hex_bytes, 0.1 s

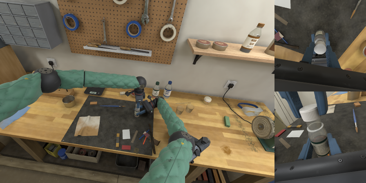R 49 801 674, -89 24 -38, -39 -1 92, 37. L 52 721 675, 1 100 0, -10 0 100, 31. Camera 850, 4 66 75, 100 -7 0

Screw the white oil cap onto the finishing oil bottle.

800800800800800800BAD80480080E800800800CA0
